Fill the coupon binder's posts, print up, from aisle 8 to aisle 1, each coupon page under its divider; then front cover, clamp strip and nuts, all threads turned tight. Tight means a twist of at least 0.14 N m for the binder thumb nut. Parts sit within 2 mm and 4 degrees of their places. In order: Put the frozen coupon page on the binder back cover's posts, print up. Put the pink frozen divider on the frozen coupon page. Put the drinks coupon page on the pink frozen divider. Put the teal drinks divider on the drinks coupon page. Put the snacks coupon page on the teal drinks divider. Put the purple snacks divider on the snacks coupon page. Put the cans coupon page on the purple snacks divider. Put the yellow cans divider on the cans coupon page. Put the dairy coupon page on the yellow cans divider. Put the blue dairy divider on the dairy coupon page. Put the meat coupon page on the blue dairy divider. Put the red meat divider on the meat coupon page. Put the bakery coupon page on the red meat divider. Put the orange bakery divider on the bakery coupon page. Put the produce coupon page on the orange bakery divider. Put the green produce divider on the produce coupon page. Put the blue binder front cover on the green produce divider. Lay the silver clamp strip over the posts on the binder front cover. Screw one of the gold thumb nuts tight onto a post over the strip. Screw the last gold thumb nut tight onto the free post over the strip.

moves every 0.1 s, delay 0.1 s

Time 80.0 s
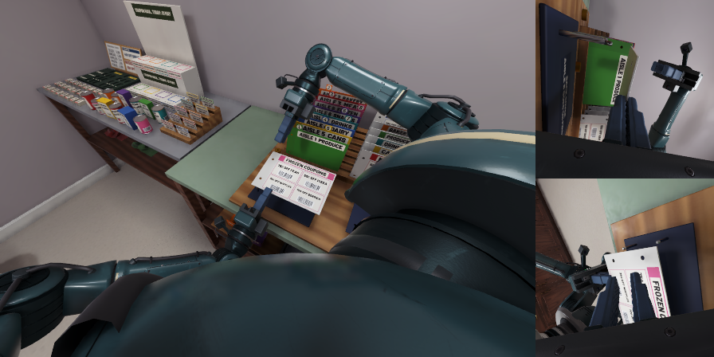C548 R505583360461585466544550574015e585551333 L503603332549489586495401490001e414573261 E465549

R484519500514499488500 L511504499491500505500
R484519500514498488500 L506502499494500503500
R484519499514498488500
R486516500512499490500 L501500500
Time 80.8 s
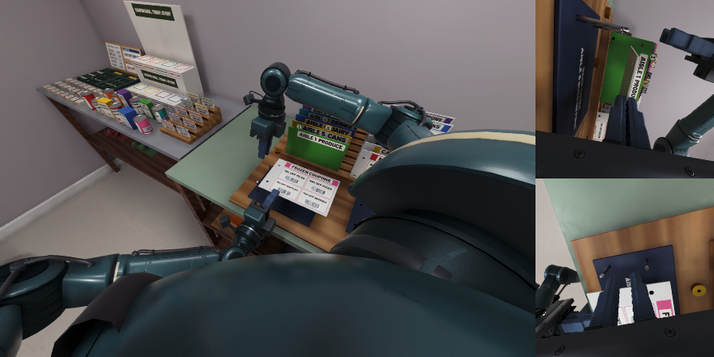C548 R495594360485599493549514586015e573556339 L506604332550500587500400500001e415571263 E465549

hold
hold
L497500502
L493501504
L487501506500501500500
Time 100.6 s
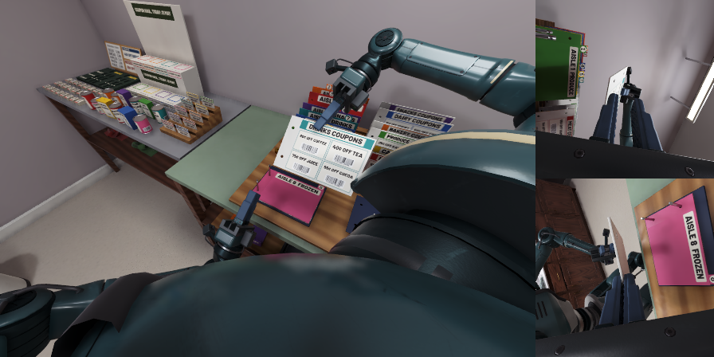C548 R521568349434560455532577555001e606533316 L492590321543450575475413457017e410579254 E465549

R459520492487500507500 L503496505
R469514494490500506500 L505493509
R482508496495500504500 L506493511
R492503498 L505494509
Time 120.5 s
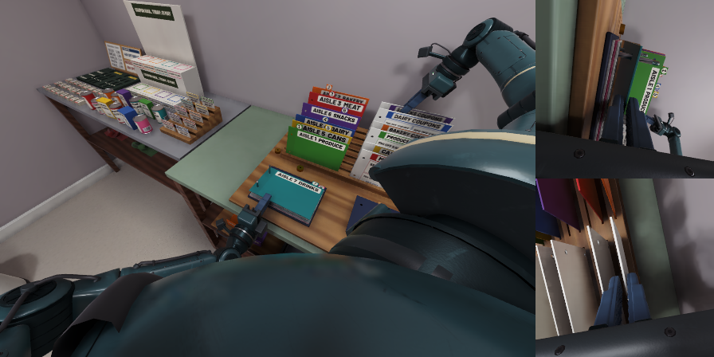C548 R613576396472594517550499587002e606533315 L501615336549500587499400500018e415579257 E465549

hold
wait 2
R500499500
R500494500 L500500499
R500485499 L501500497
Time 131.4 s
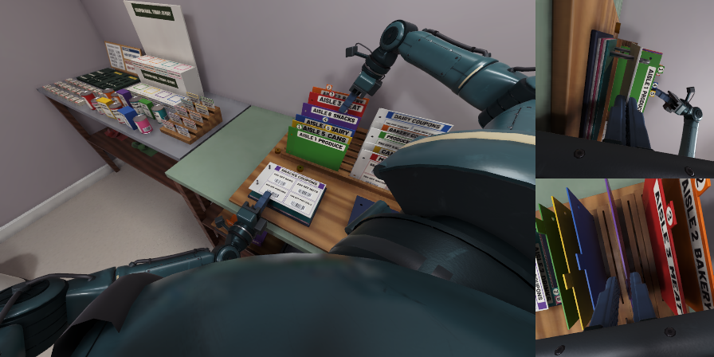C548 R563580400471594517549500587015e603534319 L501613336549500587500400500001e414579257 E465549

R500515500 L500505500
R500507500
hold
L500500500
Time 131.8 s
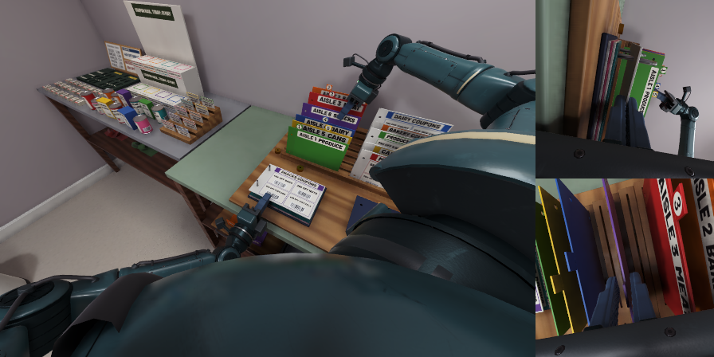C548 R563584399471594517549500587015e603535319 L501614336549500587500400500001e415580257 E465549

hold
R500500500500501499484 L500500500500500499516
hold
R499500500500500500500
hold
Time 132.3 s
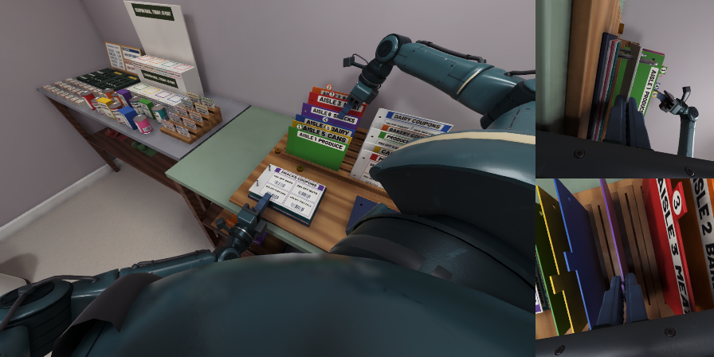C548 R563584399472594517550499587002e603535319 L501614336550500587499400500001e415580257 E465549

R500500500
hold
hold
R500499500
R500498500
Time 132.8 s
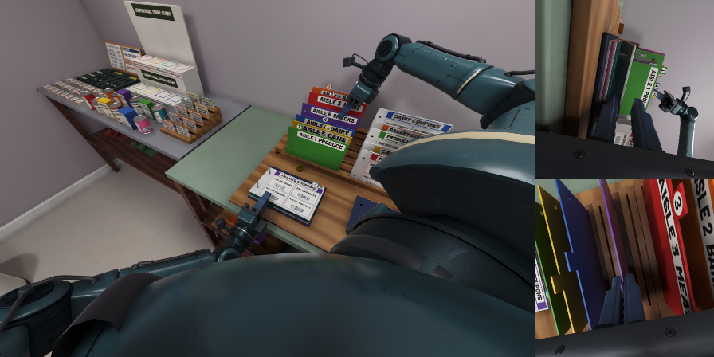C548 R563583399472594517550499587002e603535319 L501614336550500587499400500018e415580257 E465549

R500490500 L501500498
R500480500 L502500496
R499467500 L503500490
R499458501 L505500486
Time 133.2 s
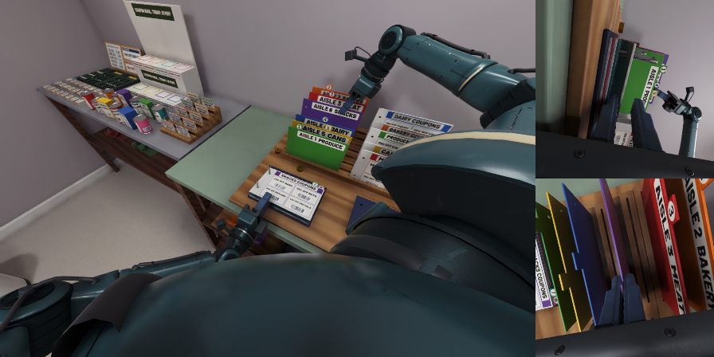C548 R563573399472594517550499587002e603534319 L502614333549500587499400500018e414580256 E465549

R500450501 L507500482
R500446500 L507499481
R500444500e486490514 L503494483503500499500
R499446500e483487515 L498488487507500497500
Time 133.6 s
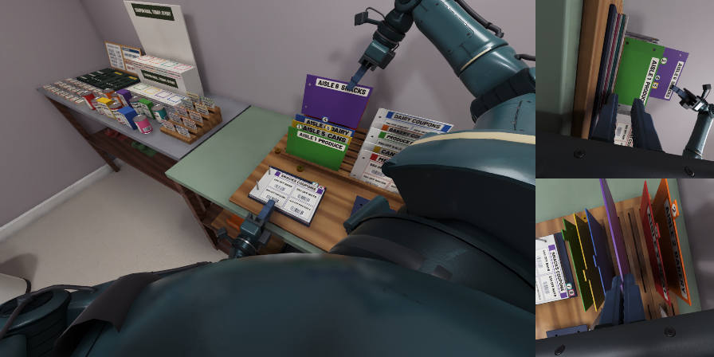C548 R563551400471594517550500586002e598533324 L504613326549497587498400497017e413583253 E465549

R497454497498500501500e484486514 L492480491511500494500e493501496
R494465491496500502500 L487475494514500492500e492500497
R487484481492500505500 L484470495517500491500e493498497
R481502472487500508500 L485470494517501490500
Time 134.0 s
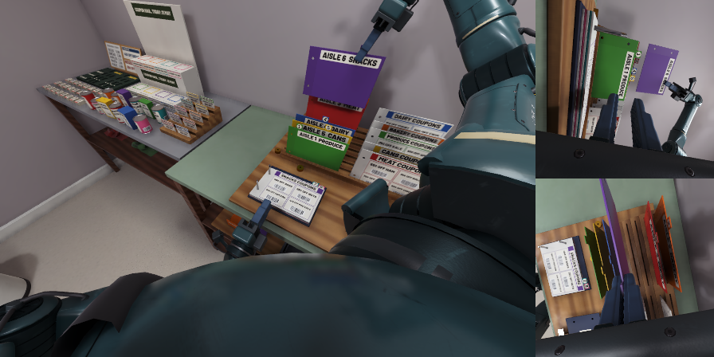C548 R560538396468594511550507586002e594527328 L499603323548476585488403480017e410582252 E465549

R479513466484500510500 L485471495516501491500
R477517464484500510500 L485473496515500491500
R476519463484500510500 L488479496512500493500
R476521462483500510500 L493486496508500495500
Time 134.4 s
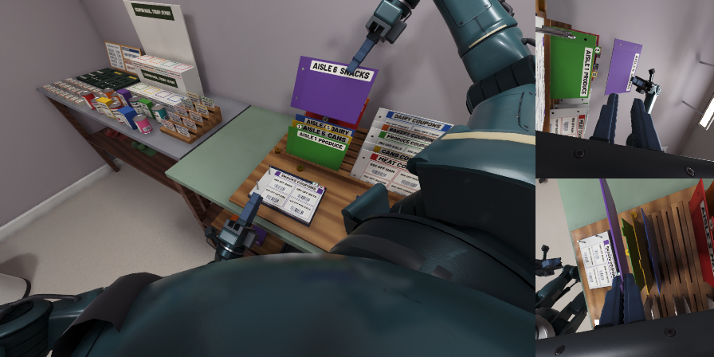C548 R550544381456589491548532582002e599531324 L493592321544454577476411460017e409582251 E465549

R475524461483500511500 L496493499504500498500
R474527459483500511500 L499498500
R473529458483500510500
R473530458483500510500
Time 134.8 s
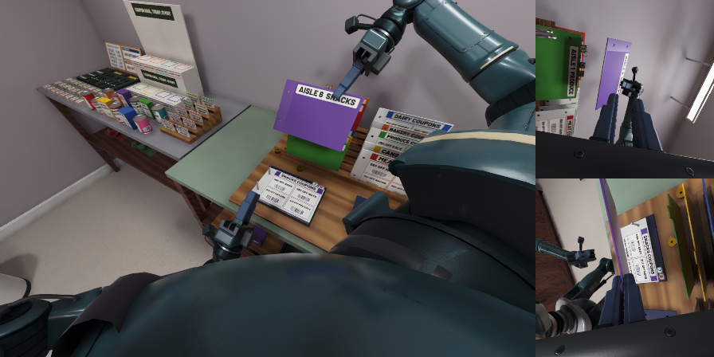C548 R540555364444577471541557571002e605534316 L492590321543450575474413457017e409582251 E465549

R473530459483500510500
R474530459483500510500
R474529460483500510500 L501499501
R475527462484500509500 L502498504
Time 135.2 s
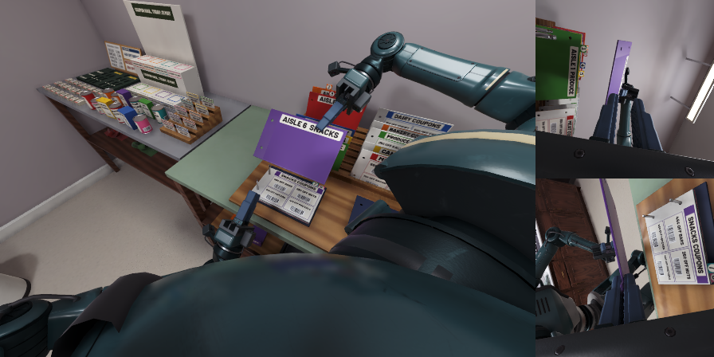C548 R529567347434559454531578555002e609534311 L492590321543450575474413457017e409582251 E465549

R481522470487501507500 L504495508e505497507
R487515479491501505500 L506493511e506496509
R493508489 L506493510e506497507
L504495508e505498505
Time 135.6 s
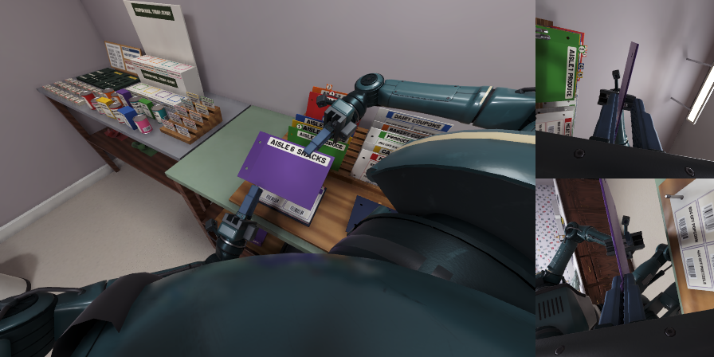C548 R522574338430547447525586544002e609534310 L494588325543450575474413457017e411580254 E465549

hold
L501499501
hold
hold
L500500500500500500482
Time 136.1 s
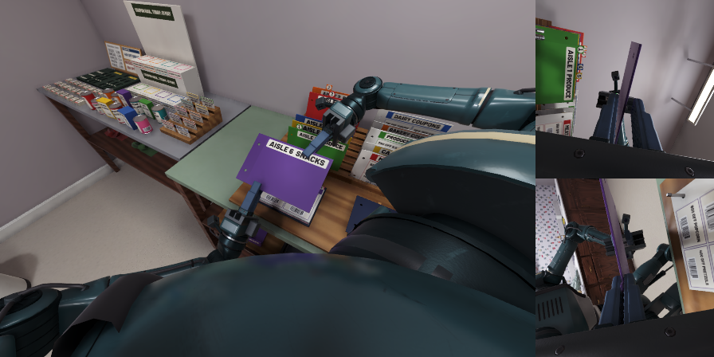C548 R522575338430548447526586544002e609534310 L495587326543450575475413457017e412580254 E465549

hold
hold
hold
hold
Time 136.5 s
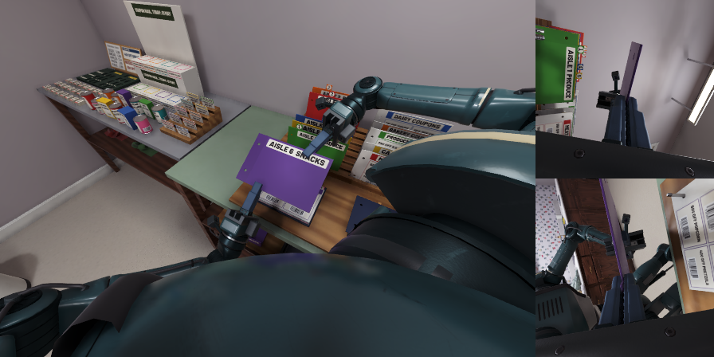C548 R522575337430547447525586544002e609534310 L495587326543450575474413458001e412580254 E465549

hold
hold
hold
R500500500500500500514
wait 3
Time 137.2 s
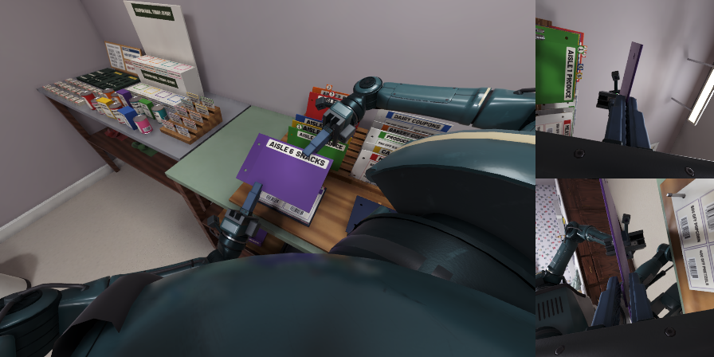C548 R522575338430547447525586544016e609534310 L495587326543450575475413457001e412580254 E465549

R501499501
R502497504
R507492511
R513484522
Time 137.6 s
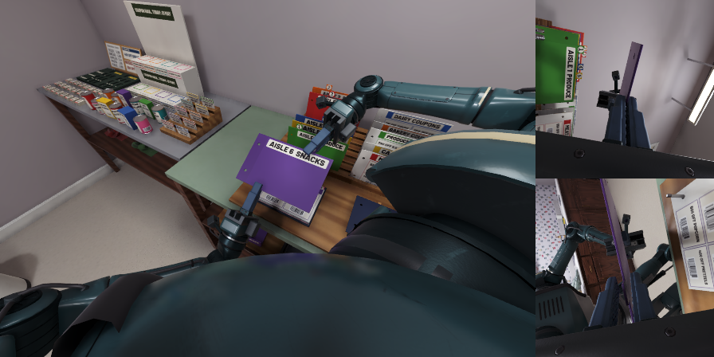C548 R524573340430547447525586544016e609534311 L495587326543450575475413457001e412580254 E465549

R512482529501499499500
R505487531503498497500
R493497527506497494500 L501504502498500501500
R479509522510496490500 L504510505495500503500
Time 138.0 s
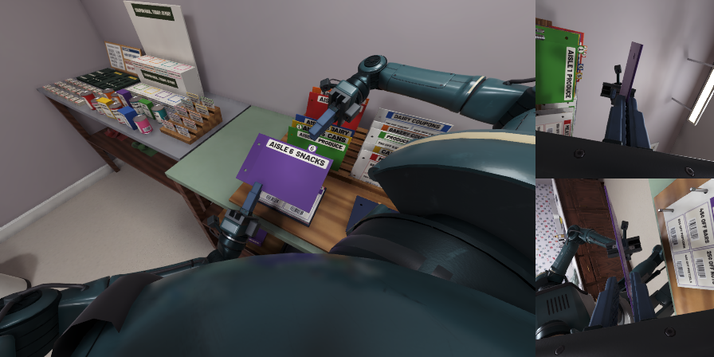C548 R526568352433553447528583548016e604535318 L495588326544452576475413458001e411580254 E465549

R469518517512495488500 L507516509491500505500
R466520516513495487500 L510522513488500507500
R468521514513496487500e474499524 L512526514485500508500e505499505
R473521510514497488500e478496519 L514526512484500509500e505498506
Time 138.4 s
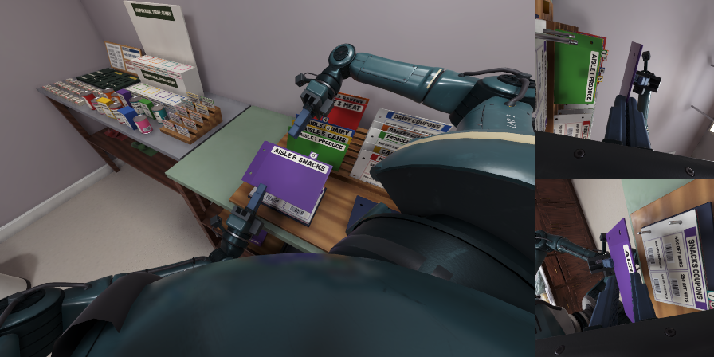C548 R511577359451575456539564566016e593536329 L500598332548472583486404476001e413580255 E465549

R477520505514497488500 L515522508484499509500e504498505
R481520501514498487500 L517516502485499509500e503497505
R483520500514499487500 L516511498487500507500e503496505
R484520499514499487500 L513506497490500505500e502496504
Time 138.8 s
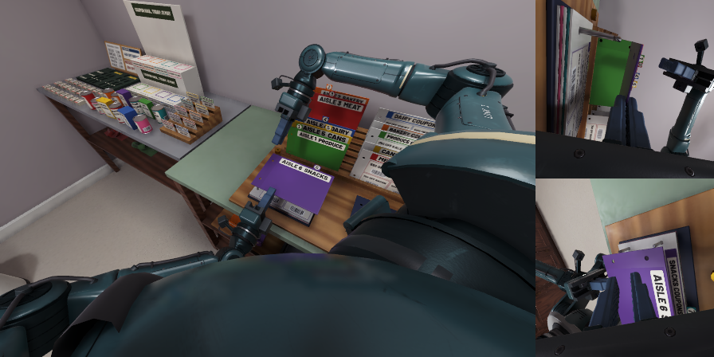C548 R504584360465589469546544577016e586535335 L506604332549494587496400495001e415579257 E465549

R484519499514499488500 L507503498494500503500
R484518500514498488500
R486516500513498490500
R490511500509499493500 L500500500500500500500
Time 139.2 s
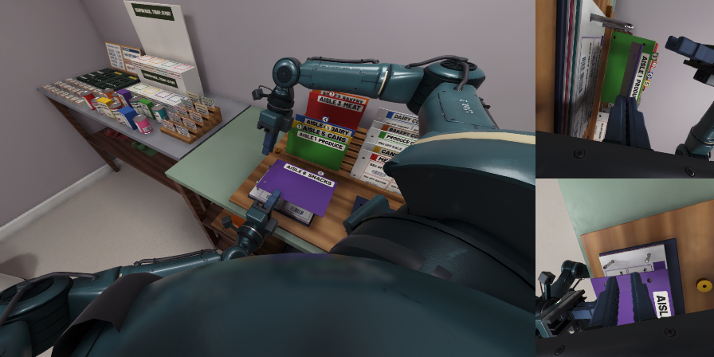C548 R497592360481597488549520585016e578534339 L508605332550500587499400500001e415578258 E465549

R494506500505500496500
R498502500502500498500
hold
hold
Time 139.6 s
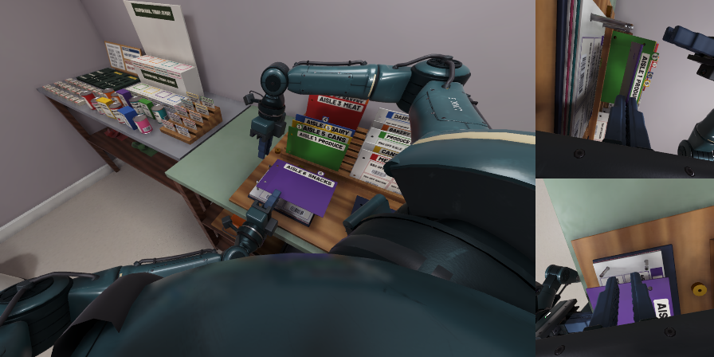C548 R496594360485599492549514586016e575534340 L508605332549500587500400500001e415578258 E465549

hold
R509498500501500500500 L497500502
R519494500502500501500 L493500504
R532489499502500502500 L488500506
R542486499503500502500 L486501508
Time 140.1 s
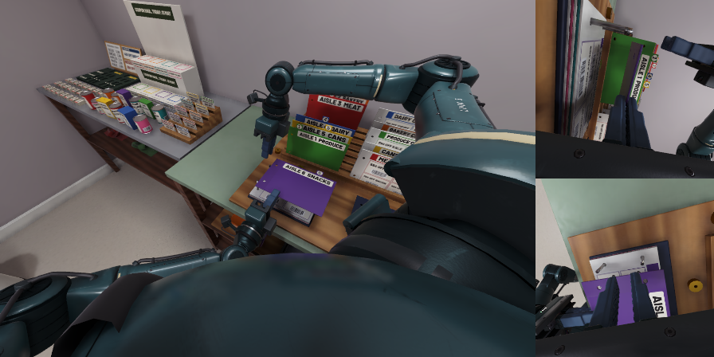C548 R503591360484599494549513586016e583534336 L505605333549500587500400500001e414578258 E465549

R549485499503500502500 L488503507
R550484499504500502500 L492505504
R550484499504500502500 L496506501
R550484499504500502500 L499507500
